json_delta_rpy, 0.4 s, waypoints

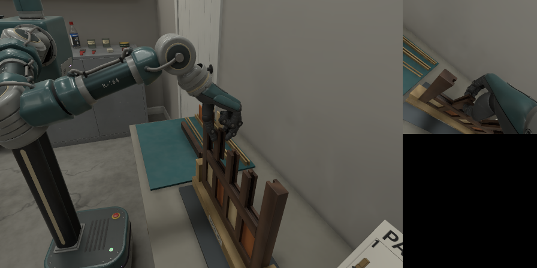R 569 -464 278, 1 -9 -100, 99 14 0, 15, tips 14 31 124, 23 61 126, 6 61 125, -10 43 56, -22 42 51. Base. Camera 425 -944 571, 17 85 -51, 98 -19 1

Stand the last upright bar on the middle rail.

{"arm": {"position": {"x": 0.4, "y": 0.0, "z": -10.7}, "rotation": {"roll": 1.1, "pitch": -0.3, "yaw": -1.0}, "grip": 0.00, "thumb": {"thumb_x": 1.6, "thumb_y": 15.2, "thumb_z": -4.7}, "index": {"index_x": -0.4, "index_y": -7.3, "index_z": -3.1}, "middle": {"middle_x": -0.6, "middle_y": -7.6, "middle_z": -3.0}, "ring": {"ring_x": -0.3, "ring_y": -0.5, "ring_z": 0.5}, "little": {"little_x": 0.4, "little_y": 0.0, "little_z": 0.0}}}
